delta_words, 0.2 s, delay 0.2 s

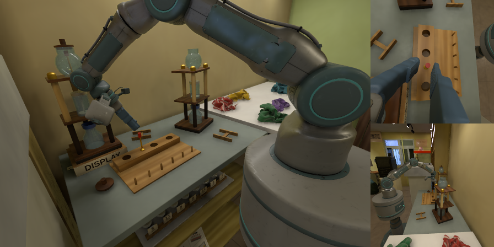R -227 288 642, 45 87 21, 46 -2 -89, 30. Base. Camera 453, -2 41 91, 100 6 0

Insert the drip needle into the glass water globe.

R right 6 down 12 away 3 B500500500
